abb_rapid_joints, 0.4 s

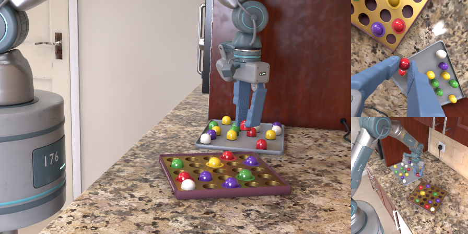R joints -19 40 98 1 42 -27, 574 191 78, 0 1 -100, -72 69 1, 24. Torso joints 285. Camera 727 -976 361, -26 94 -23, 96 27 2
MoveAbsJ [-19.2,40.3,97.6,0.6,42.1,-27.2], vmax, fine, tool0;
g_MoveTo 24.2;
Set_torso [284.6];

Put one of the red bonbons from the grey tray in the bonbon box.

MoveAbsJ [-11.3,33.8,111.0,0.2,35.5,-35.0], vmax, fine, tool0;
g_MoveTo 23.7;
